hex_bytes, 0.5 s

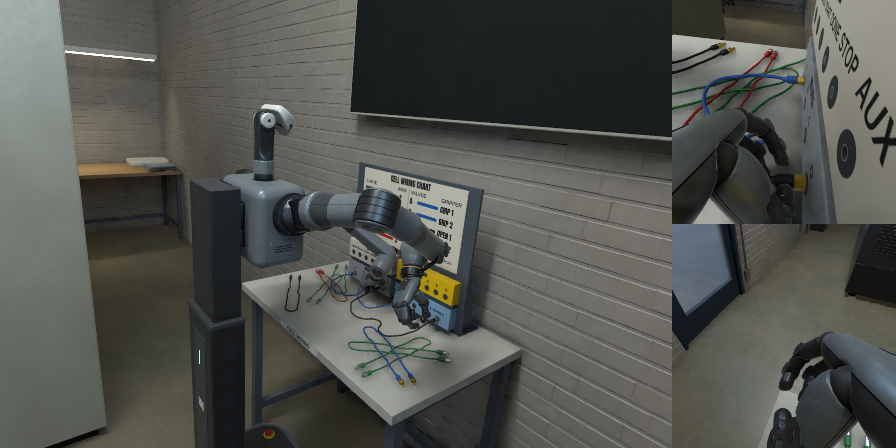R 269 581 1047, 44 86 -27, -77 20 -61, 8, tips 17 29 108, 25 63 109, 6 44 75, -13 40 67. L 221 760 1672, 46 78 42, 82 -20 -53, 8, tips 17 -29 107, 25 -64 109, 6 -44 75, -13 -40 68. Base. Camera 807, 2 27 96, 100 -6 0

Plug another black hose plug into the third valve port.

801801808800800800E848008008008008008008008008008008008007FD7CB51F800800800E8C8008008008008008008008008008008017F3800800800
